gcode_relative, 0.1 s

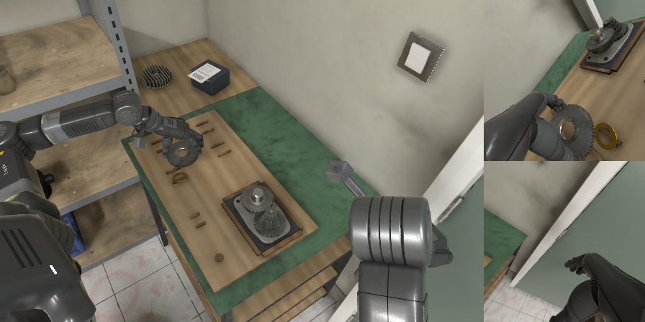R 580 -109 346, 0 0 -100, 100 0 0, 96, tips 15 -12 123, 21 106 124, 4 106 125, -13 107 122, -28 104 102. L 414 480 93, 8 6 -99, -96 27 -6, 89, tips 16 6 125, 25 -98 126, 6 -98 125, -10 -41 57, -21 -40 52. Base. Camera 259 -204 842, 30 58 -76, 89 -45 2

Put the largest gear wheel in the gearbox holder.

T2 G91 G1 X9.8 Y-19.3 Z5.7 A-0.2 B0.5 C0.3 S74.4
